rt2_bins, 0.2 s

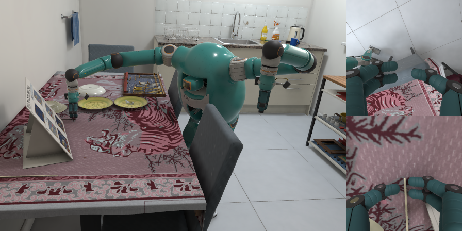R 598 -476 21, 0 0 -100, 67 74 0, 13, tips 0 -16 130, 12 14 131, -12 15 131. L 401 498 289, 0 0 -100, 94 34 0, 21, tips 0 20 130, 12 -18 130, -12 -18 130. Base. Camera 1455 888 690, -73 -57 -38, -63 77 6

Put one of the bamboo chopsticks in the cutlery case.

0 128 127 128 128 128 128 229 128 128 128 128 128 128 128 128 128 128 128 128 128 128 128 211 128 128 128 128 128 128 128 128 128 128 128 128
